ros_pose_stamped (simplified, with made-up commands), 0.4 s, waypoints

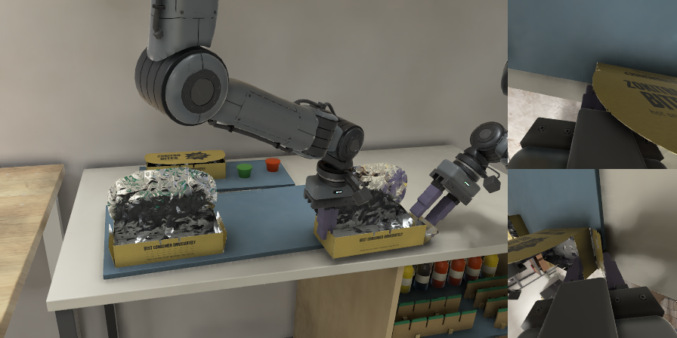R 332 -193 914, -13 61 -78, 22 -75 -63, 41. L 274 34 908, 7 4 -100, 25 -97 -2, 1. Base. Camera -524 210 1387, 92 -3 -39, -2 -100 2
right_pose: {position: {x: 0.3315, y: -0.1934, z: 0.9138}, orientation: {x: -0.934, y: -0.125, z: 0.026, w: 0.332}}
right_gripper: {position: 0.0406}
left_pose: {position: {x: 0.2742, y: 0.0340, z: 0.9077}, orientation: {x: -0.991, y: -0.128, z: -0.037, w: 0.014}}
left_gripper: {position: 0.0010}
base: {forward: 0.0000, left: 0.0000, turn_left: 0.000}

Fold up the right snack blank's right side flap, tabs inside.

right_pose: {position: {x: 0.3254, y: -0.1692, z: 0.9240}, orientation: {x: -0.961, y: -0.129, z: -0.001, w: 0.244}}
left_pose: {position: {x: 0.2722, y: 0.0332, z: 0.9050}, orientation: {x: -0.991, y: -0.125, z: -0.034, w: 0.018}}
left_gripper: {position: 0.0001}
